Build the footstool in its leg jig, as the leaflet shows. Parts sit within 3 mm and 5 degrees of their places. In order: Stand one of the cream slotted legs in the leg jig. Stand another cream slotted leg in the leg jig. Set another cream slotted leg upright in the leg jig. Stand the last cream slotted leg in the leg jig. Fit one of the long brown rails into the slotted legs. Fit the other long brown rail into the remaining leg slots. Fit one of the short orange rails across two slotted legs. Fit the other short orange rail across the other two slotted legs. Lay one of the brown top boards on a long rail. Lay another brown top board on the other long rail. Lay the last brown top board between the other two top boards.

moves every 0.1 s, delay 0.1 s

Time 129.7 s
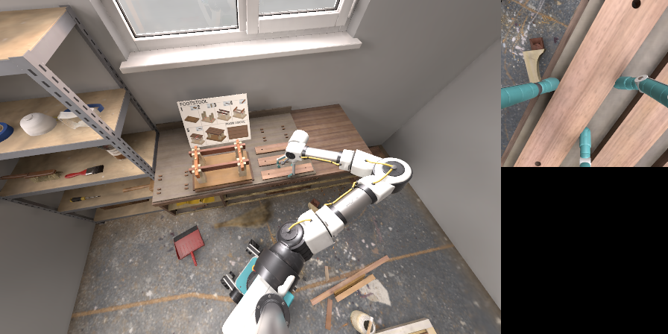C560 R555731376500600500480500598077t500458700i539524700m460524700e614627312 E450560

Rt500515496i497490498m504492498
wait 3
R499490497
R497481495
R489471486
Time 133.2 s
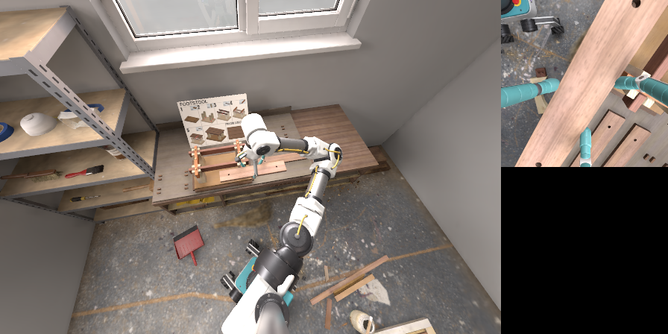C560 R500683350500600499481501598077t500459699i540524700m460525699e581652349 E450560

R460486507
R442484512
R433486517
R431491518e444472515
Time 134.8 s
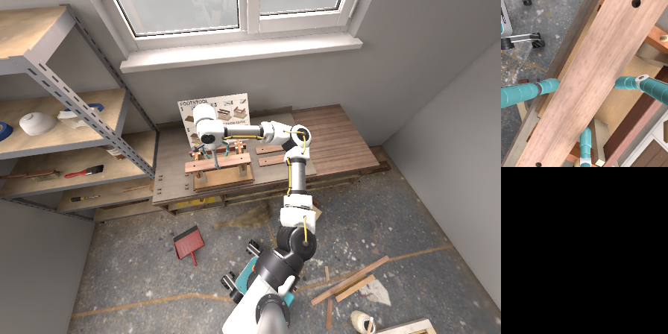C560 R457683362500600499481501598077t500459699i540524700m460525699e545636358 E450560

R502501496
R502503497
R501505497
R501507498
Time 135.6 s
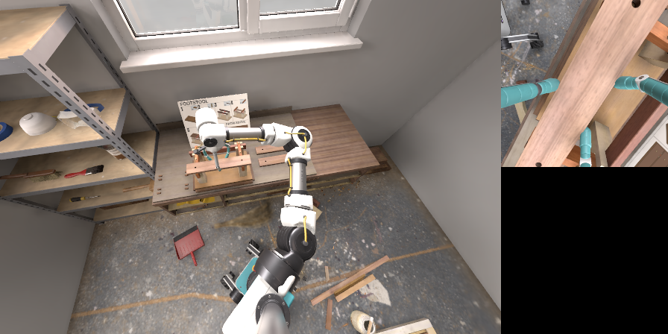C560 R457687361499600500481500598077t500459699i540524700m460525699e546638358 E450560

hold
hold
hold
Rt500487500i512507500m488507500
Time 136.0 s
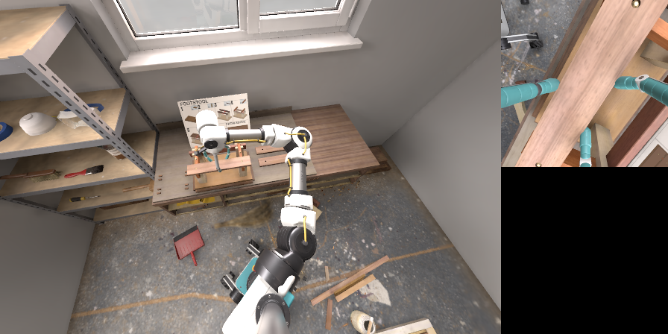C560 R457689361499600500481500598077t500459699i540524700m460525699e547639358 E450560

Rt500477499i524514498m476514498
Rt500474499i524514498m476514498
R500499498t500490500m485508499
Rt500506501i499499501m501498501
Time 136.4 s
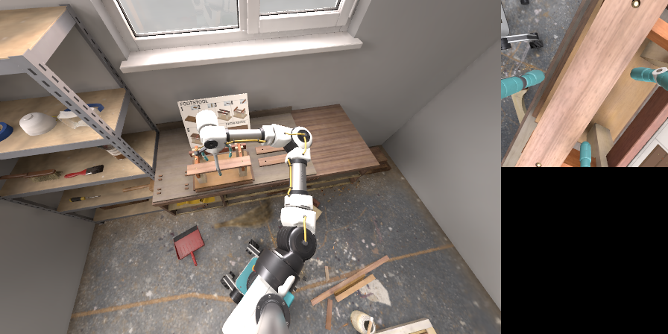C560 R457689361499600500481500598128t500434698i563537698m437538698e547639358 E450560

Rt500511501i493495502m507495502
Rt500508500m508495501
Rt500504500
Ri498499500
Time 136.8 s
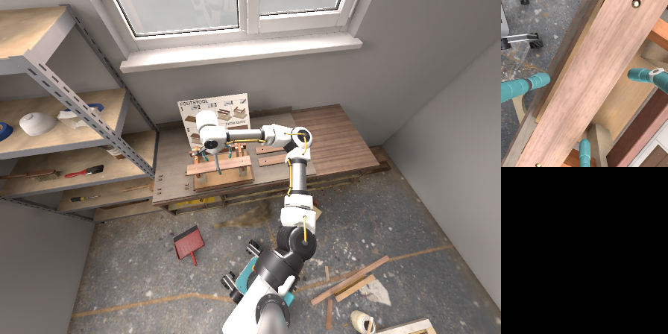C560 R457689361499600500481500598111t500445699i557533700m443533699e547639358 E450560

Ri499499500
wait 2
R504489500t500490500i499499500m501499500
R510480503
R524473508
R539473514
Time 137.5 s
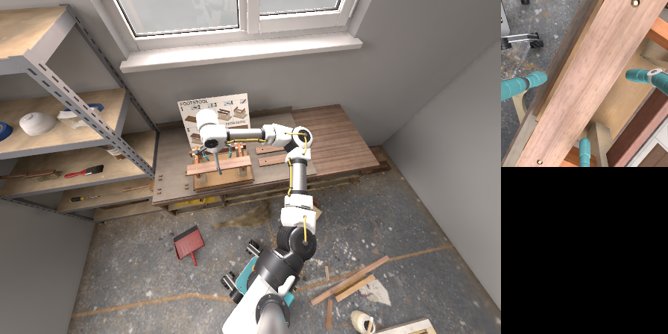C560 R458687362499600500481500598114t500438699i556532700m444533699e547638358 E450560

R554475519
R562478521
R568484522e551509488
R569491523500500499500e551512486
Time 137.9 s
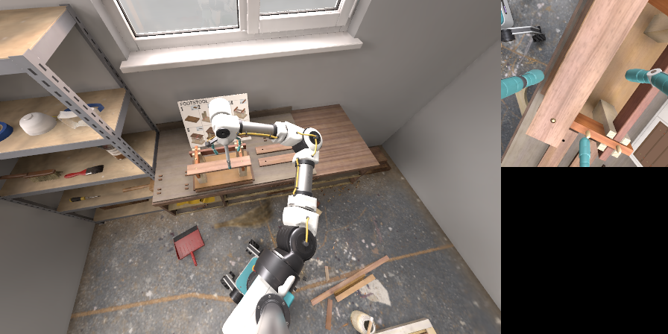C560 R472679367498600500481500598115t500436699i556532700m444532699e558639356 E450560

R570499523e552515483
R569507522500499499500
R568516522
R567522522
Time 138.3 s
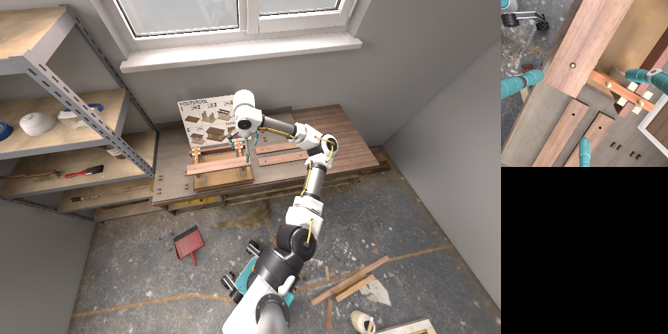C560 R494678375499600500481500598115t500436699i556532700m444532699e575643351 E450560

R565528522501500499500
R563531522
R561534522
R559536522
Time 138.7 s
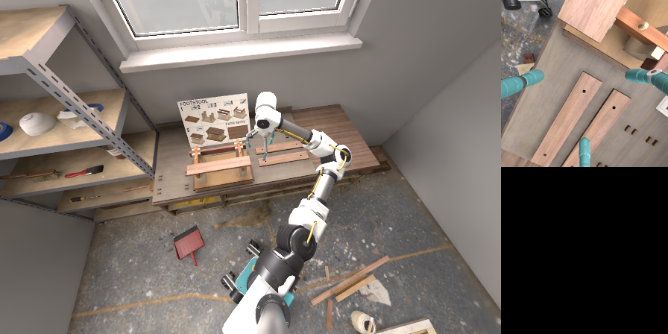C560 R514686383499600500480500598115t500436699i556532700m444532699e590651344 E450560

R559538523500500499500
R558538523
R556537523
R551535522e521510480
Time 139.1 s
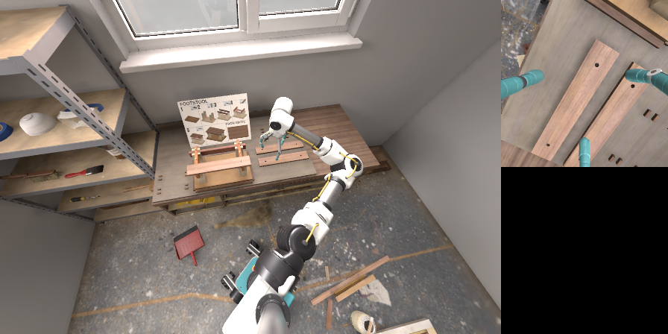C560 R533699391499600500480500598115t500436699i556532700m444532699e601656336 E450560

R543531518e516509485
R534526514
R521517508
hold
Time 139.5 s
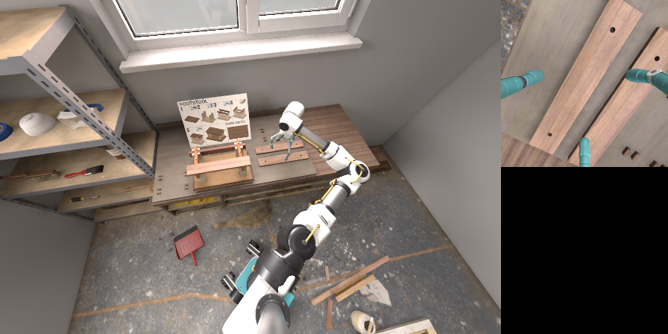C560 R547710398500600500480500598115t500436699i556532700m444532699e606659330 E450560

hold
hold
R500498499
hold
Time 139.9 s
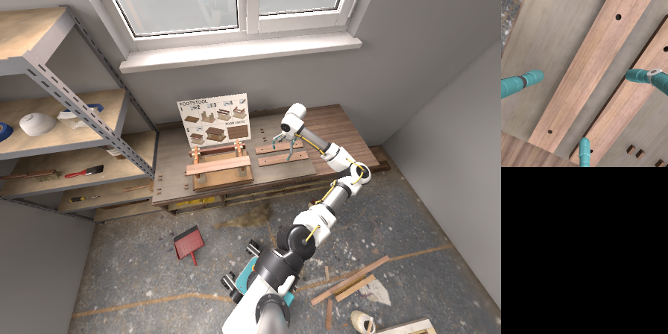C560 R550712399500600500480500598115t500436699i556532700m444532699e607660329 E450560

R500505499
R500517499
R501531498
R501541498
R501542498
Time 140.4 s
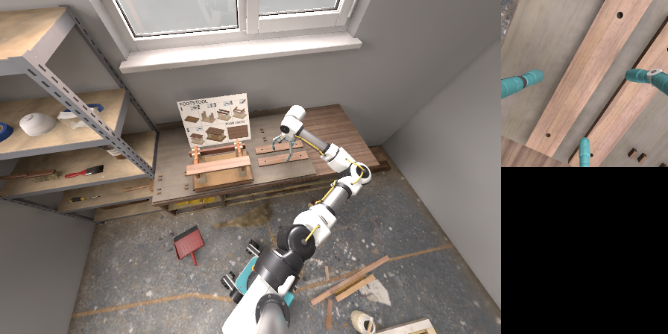C560 R550717399500600500480500598115t500436699i556532700m444532699e607660328 E450560

R500537499501500500500
R500527499e500504501
Re499502500
hold
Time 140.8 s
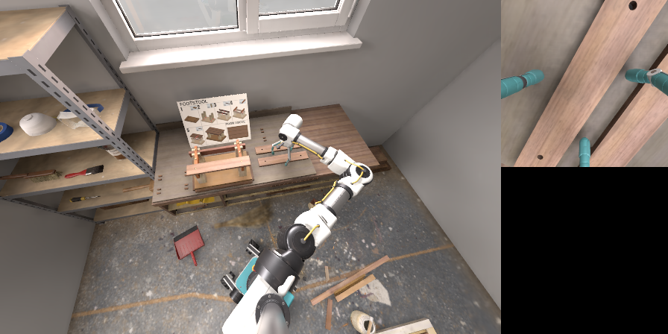C560 R550729399500600500480500598115t500436699i556532700m444532699e608660327 E450560

hold
hold
hold
Rt500521500i483490500m517490500
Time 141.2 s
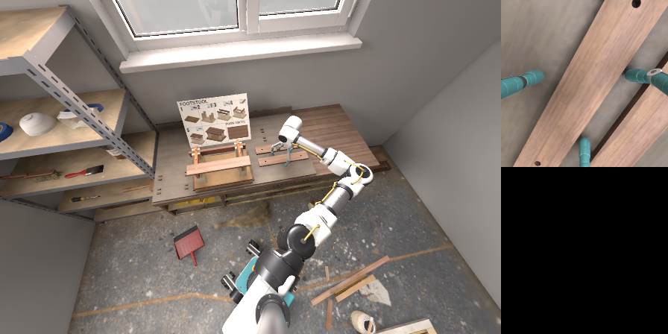C560 R550731399500600500480500598115t500436699i556532700m444532699e609660327 E450560

hold
hold
Ri494497499
Rt500505500i494496499m503497500
